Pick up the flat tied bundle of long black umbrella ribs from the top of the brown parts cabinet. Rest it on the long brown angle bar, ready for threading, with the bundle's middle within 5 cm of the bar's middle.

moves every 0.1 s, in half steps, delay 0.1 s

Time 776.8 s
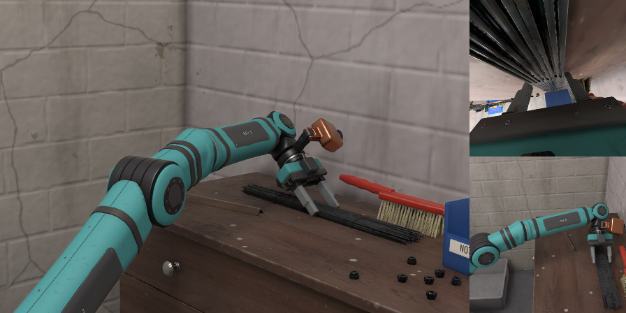C512 R556627683550566443575500566062

R465438495
R438424492499496498500
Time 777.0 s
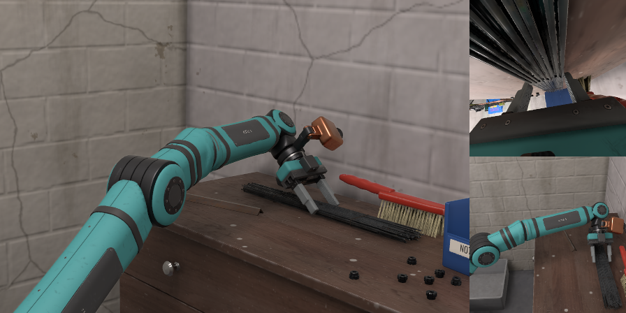C512 R556624682550566443575500566062

R409424491499492498500
R392434492500488500500
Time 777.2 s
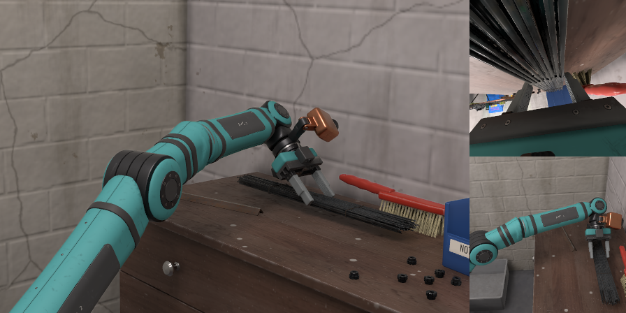C512 R551618682550565443575500567062

R385446496501484502500
R382452501501480502500
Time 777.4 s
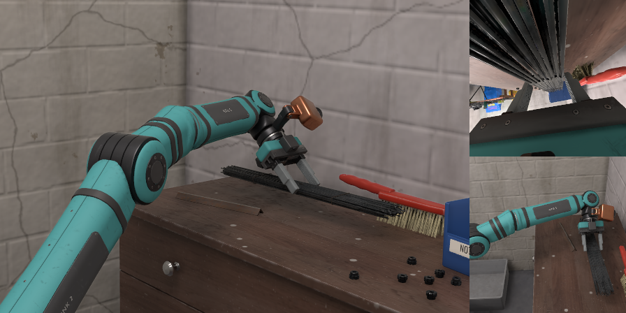C512 R542612681553565445572500569062

R384454508500472500500
R387458518500466500500
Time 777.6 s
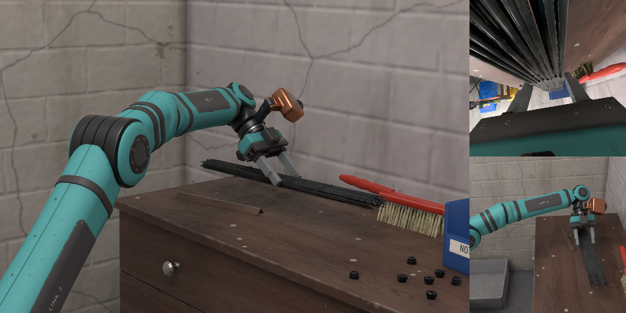C512 R531608681556565449568500574062

R399464525501460502500
R412474528501458502500
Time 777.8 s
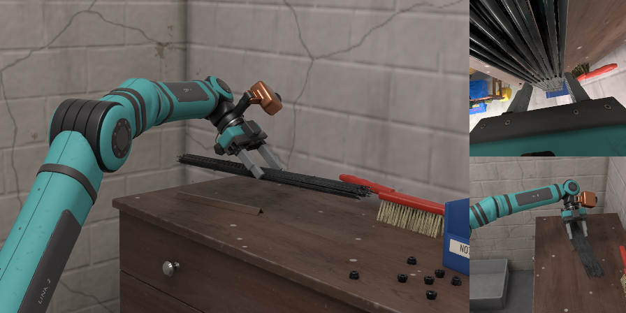C512 R521604682561565455559500581062

R429484529499458502500
R442490530498458501500
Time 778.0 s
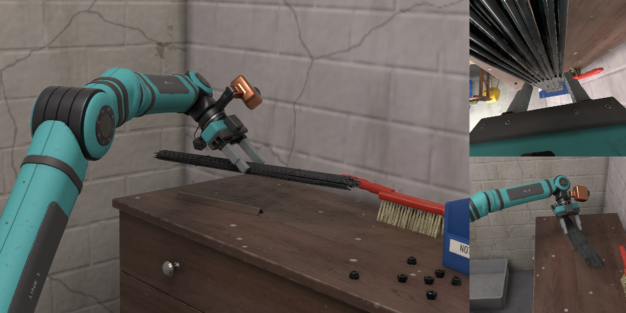C512 R513602685566566463548501588062

R454496531501458502500
R464496528501458502500
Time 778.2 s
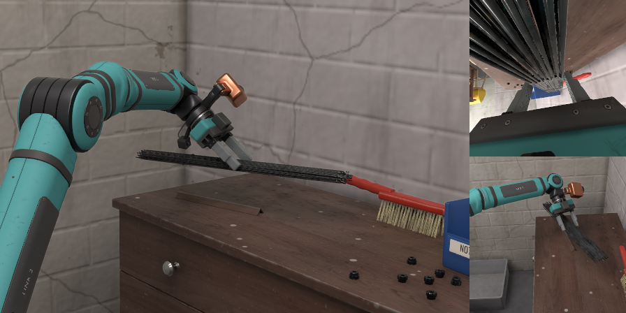C512 R507602688570565472535502594062

R471494524501458502500
R477496523501458502500
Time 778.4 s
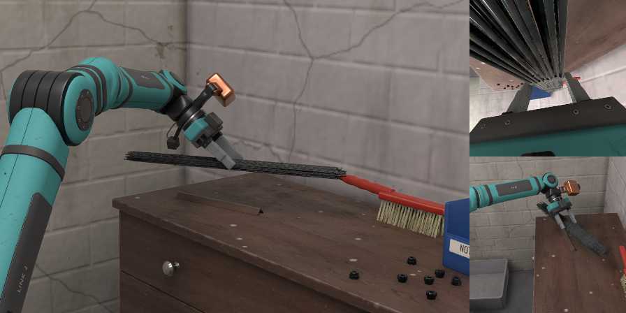C512 R504602691573566482522502597062

R482496519501458502500
R486500518501458502500
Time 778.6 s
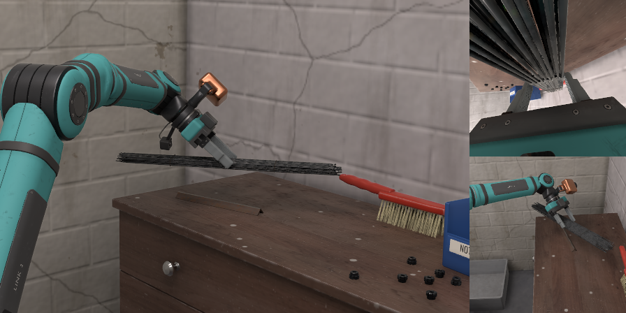C512 R501602693574566492508502600062

R490502515501458502500
R489508513501458502500
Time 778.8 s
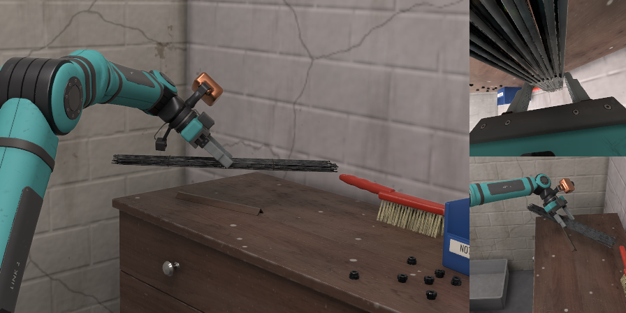C512 R500602695574567502495503600062

R492512510501456502500
R492516510501456502500
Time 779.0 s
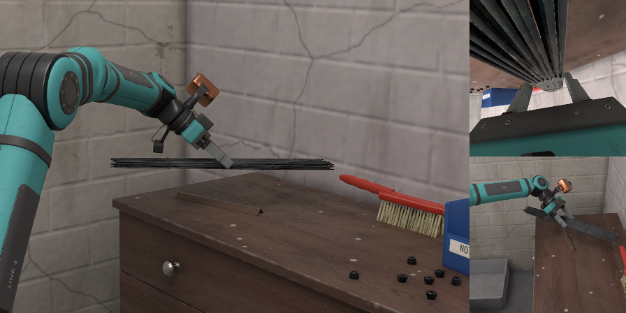C512 R499603697573567512481503598062

R494518508501458502500
R494522508501458502500
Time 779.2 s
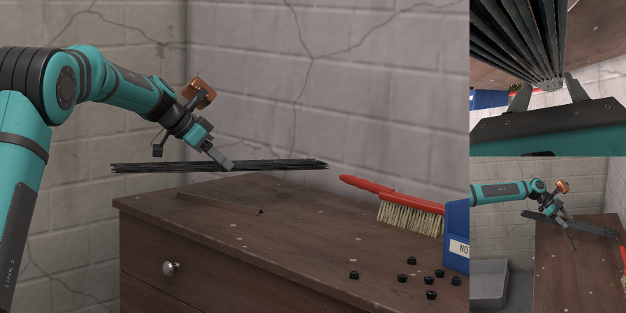C512 R498605698570568523467503594062

R495522505501458502500
R495524505501458502500
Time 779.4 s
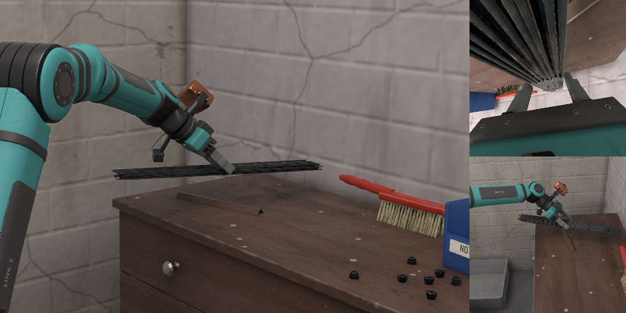C512 R498607699566568532454503589062

R495526503501458504500
R495526503501458504500
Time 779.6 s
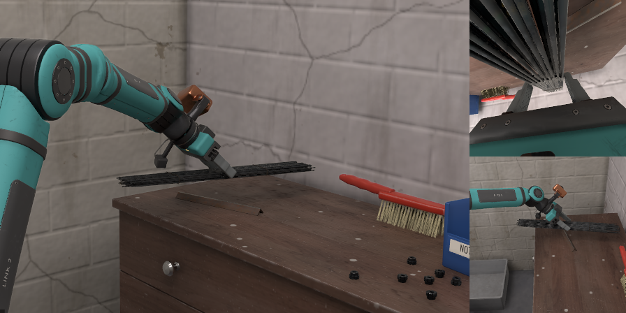C512 R497610699560568541442502582062

R495522503501460504500
R495520503501464502500
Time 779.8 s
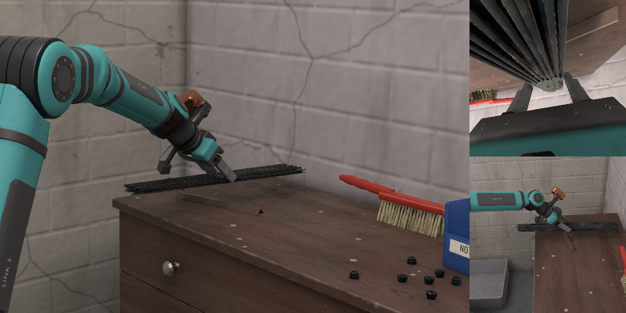C512 R497612700553569549431501573062

R494514502501472502500
R498512499501480502500
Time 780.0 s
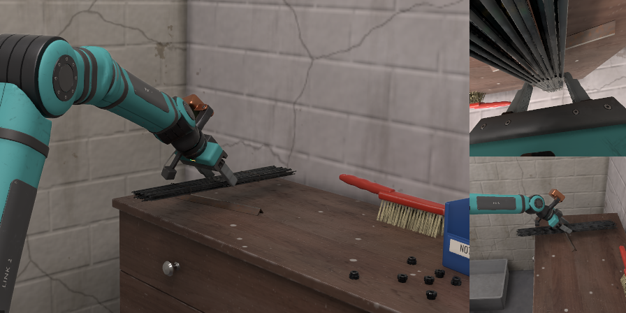C512 R496615700546569555423501564062

R498504499500488500500
hold
